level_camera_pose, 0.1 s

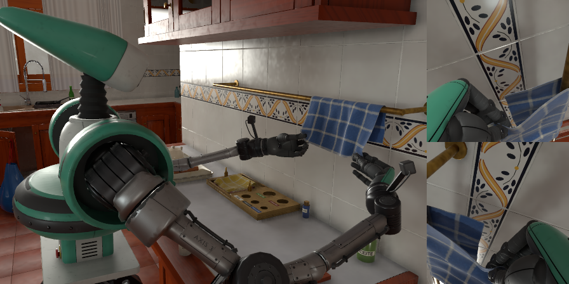R 377 255 890, -40 -33 86, 88 13 46, 0, tips 14 43 124, 21 50 126, 3 47 126, -13 47 122, -28 49 109. L 282 245 1085, 41 -35 -84, -91 -12 -40, 0, tips 15 -45 124, 23 -52 126, 5 -47 125, -13 -47 122, -27 -49 109. Base. Camera 591, 0 23 97, 100 1 0
R594564473460467586588513546000t500500500i500500500m500500500r500500500l500500500 L571561521541465416409488460000t500500500i500500500m500500500r500500500l500500500 B500500500

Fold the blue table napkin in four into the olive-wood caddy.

R589562470460471587584526547000t506536479i497477488m502489493 L565560519543469415410475464000t505465479i496524488m500510494
